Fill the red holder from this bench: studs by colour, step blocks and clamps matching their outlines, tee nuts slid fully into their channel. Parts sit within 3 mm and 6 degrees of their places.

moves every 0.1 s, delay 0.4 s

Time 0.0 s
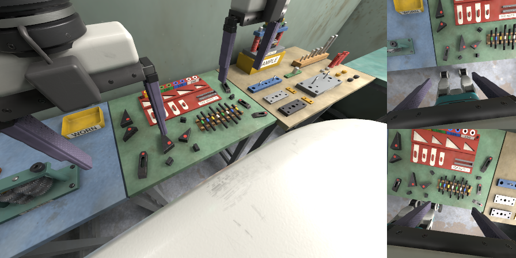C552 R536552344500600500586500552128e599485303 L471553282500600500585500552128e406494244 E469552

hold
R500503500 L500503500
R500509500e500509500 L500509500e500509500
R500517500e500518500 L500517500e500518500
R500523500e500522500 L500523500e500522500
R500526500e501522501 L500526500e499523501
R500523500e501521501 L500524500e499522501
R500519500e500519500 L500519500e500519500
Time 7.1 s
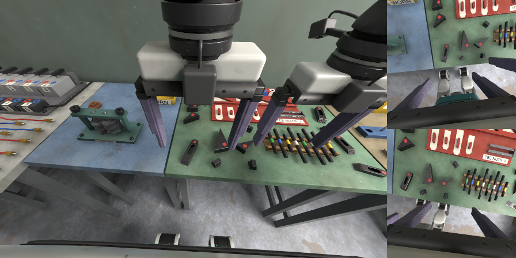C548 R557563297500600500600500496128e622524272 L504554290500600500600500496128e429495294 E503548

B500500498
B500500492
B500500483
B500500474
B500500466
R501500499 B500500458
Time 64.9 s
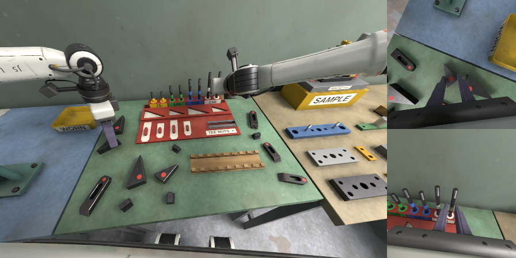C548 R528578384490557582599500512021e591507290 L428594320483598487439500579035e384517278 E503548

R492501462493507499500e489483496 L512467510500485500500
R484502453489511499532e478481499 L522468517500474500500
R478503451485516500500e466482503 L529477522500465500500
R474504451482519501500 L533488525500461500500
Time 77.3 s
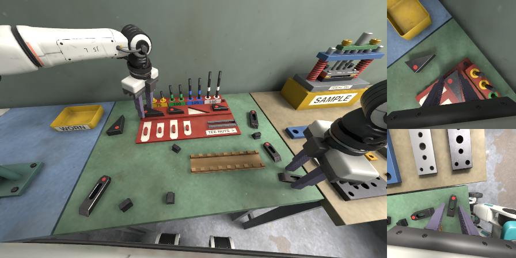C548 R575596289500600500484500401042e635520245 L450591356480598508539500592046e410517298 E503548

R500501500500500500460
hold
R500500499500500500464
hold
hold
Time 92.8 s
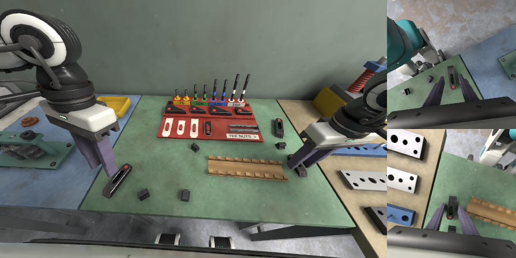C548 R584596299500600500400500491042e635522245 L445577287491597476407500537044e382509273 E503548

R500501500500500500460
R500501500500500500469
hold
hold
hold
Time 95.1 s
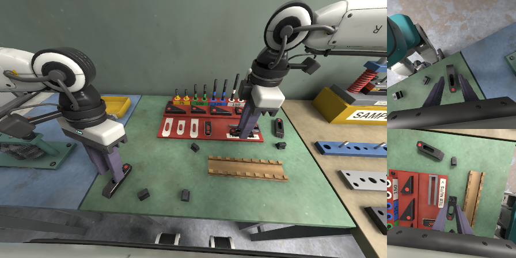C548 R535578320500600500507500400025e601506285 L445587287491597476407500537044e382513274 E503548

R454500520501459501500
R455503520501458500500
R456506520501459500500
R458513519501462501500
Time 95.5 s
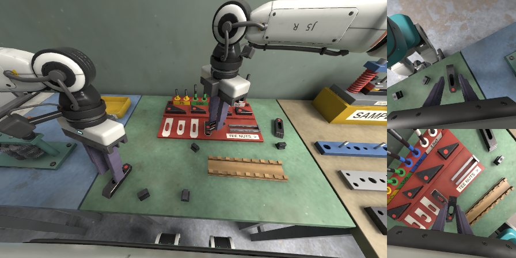C548 R517578328501600499559499419025e586509293 L445587287491597476407500537044e382513274 E503548

R463520517501466501500
R477522512501478500500
R491519506501491500500
R500511502
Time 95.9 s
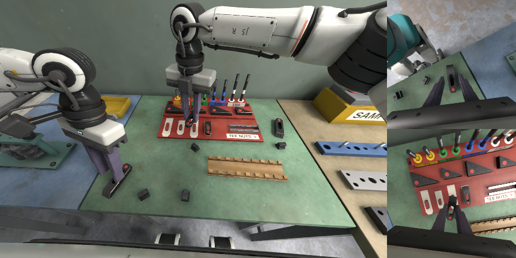C548 R495581337500600499597500475025e559516299 L445587287491597476407500537044e382513274 E503548

hold
hold
hold
R500502500 L501508500
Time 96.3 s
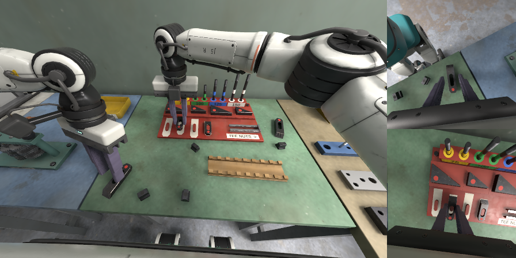C548 R488589340500600500600500496025e551521299 L445587287491597476407500537044e382513274 E503548

R500504501 L501515500500500501500
R500507501 L500517500
R501508500 L500515501
R500507499 L500510500
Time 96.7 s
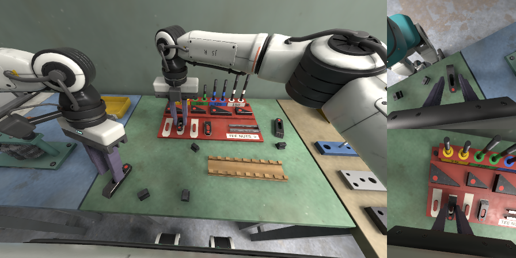C548 R488590340500600500600500495025e552521300 L445588287491597476407500537044e382514275 E503548

R500506500 L500506500500500500460
R500503500 L500503500500500500460
R500501500 L500502500500500500460
hold
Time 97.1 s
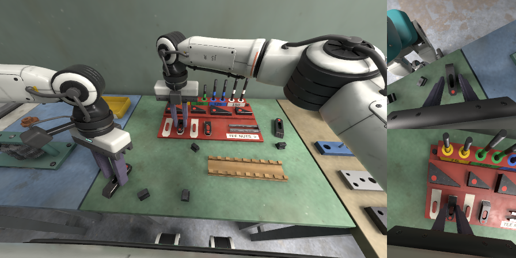C548 R489593340500600500600500495025e552523300 L445595287490596476407500537044e383516277 E503548

hold
L500500500500500500472
hold
hold
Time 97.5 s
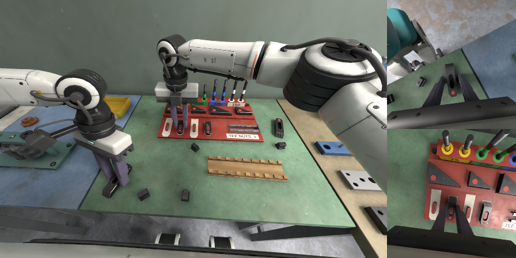C548 R489594340500600500600500495025e552523300 L445596287490596476407500537028e383516277 E503548

hold
R500501500500500500510
R500501500500500500509
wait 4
R500495500 L500495500
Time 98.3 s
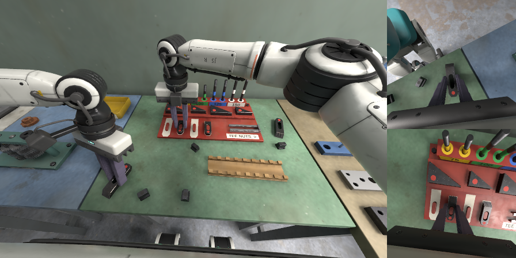C548 R489594340500600500600500495026e552523300 L445596287490596476407500537028e383516277 E503548

R501486500 L500486501e500492497
R513480500500501500500 L503473505501507500500e504485499
R535480500500503500500 L507461512500518500500e514480507
R553486500500505500511 L512463520499530500500e523481516
R561493500500506500500 L516476527500541500500e530486522
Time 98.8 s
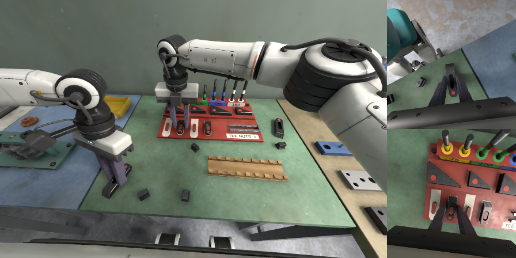C548 R489593340500600500600500495034e552523300 L445595287490596476407500537028e383516277 E503548

R563498499499506500500e555494491 L518488531500547500500e531492524
R563499499499505500500 L518495532500548500500e528496521
R563499499499505499500 L518499532500548500500e525500518
R564500499499506499500 L518500533500549500500e520502514
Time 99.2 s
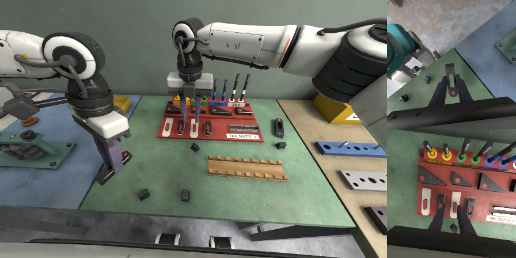C548 R505585340500600501599500490034e572518299 L449580294483597480425500566028e392508282 E503548

R564499500500506499500 L518500533500549500500e516503511
R563499500500506499500 L518499532500549500500e510505508
R563499499500506500500 L518499532500549500500e505505505
R563500499500506500500 L518500532500549500500e502505503
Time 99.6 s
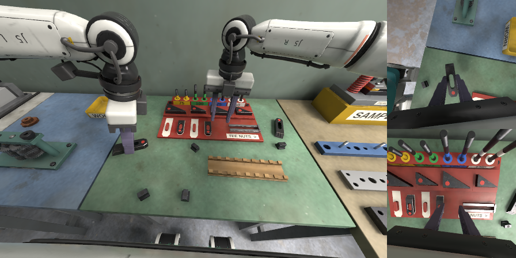C548 R533585340500600500598500481045e595517292 L457578308474596497489500599028e403507291 E503548

R562501499499506499500 L518501532500549500500e499507502
R559501500499506499500 L518502532500549500500e496509502
R548504500500504499500 L517507532500547500500e495512502
R532507500500503499500 L516515529500544500500
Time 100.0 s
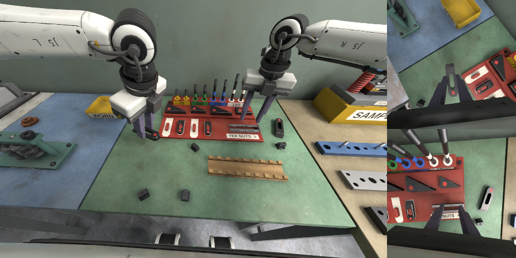C548 R558584340500600501596501473045e608518284 L464578321477596513552500586028e406509293 E503548

R516508500 L512521522500534500500
L506522512501518500500
L502516503501507500500
hold
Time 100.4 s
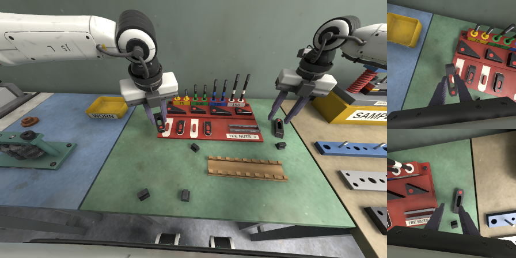C548 R585586340500600500594500465045e620521273 L472581337494597525598500521028e405515295 E503548

R500500500
L500499500
hold
R500504500 L500500500
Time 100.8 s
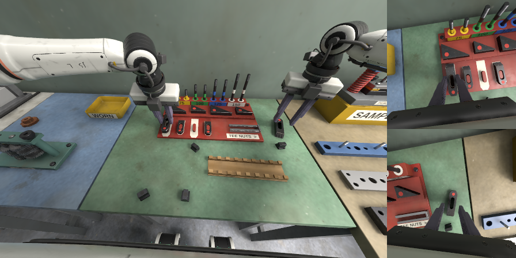C548 R587587340500600500593500464045e620521273 L475589341501596527600500495028e405519296 E503548

R500512499 L501502500
R501517499 L501505501
R501517500 L500507501
R499515500 L500510502
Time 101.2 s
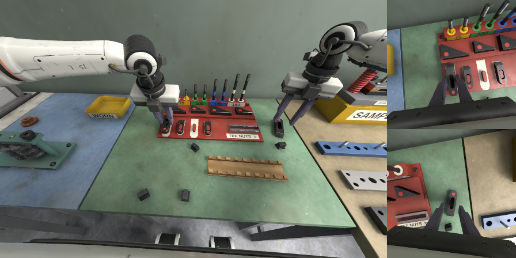C548 R587587340500600500593500464045e620521273 L475589341501596526600500495028e405519296 E503548

R499509500 L500509502
R500504500500500500460 L500505502
R500503501500500500460
R500502501500500500460
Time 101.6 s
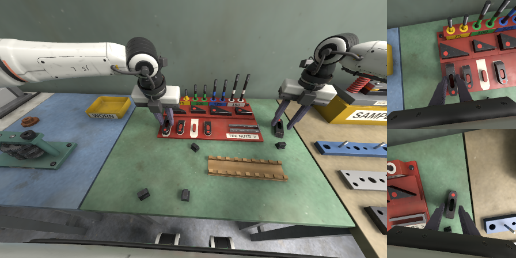C548 R587594340501600500593499464045e621524273 L475592341501597526600501495028e405521296 E503548

hold
hold
R500501501500500501473
hold
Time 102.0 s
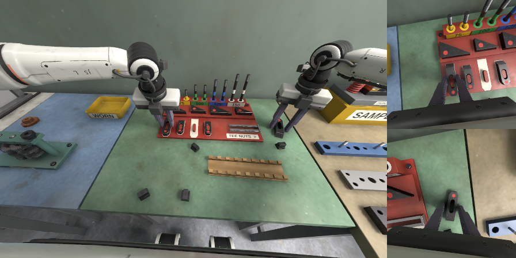C548 R587596340501600500593500464045e621525273 L475592341501597526600501495028e405521296 E503548

R500501501500500500500
hold
hold
L500501502
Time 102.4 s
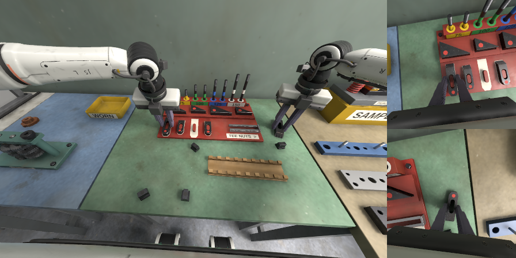C548 R587596340500600500593500464027e621525273 L475592341501597526600500495028e405521297 E503548

L500497502
L500492502
L501489502
L501492502
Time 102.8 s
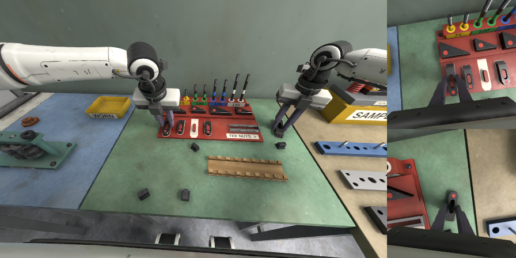C548 R587596340500600500593500464027e621525273 L475592341501597526600500495028e405521296 E503548

hold
L500498500
hold
hold
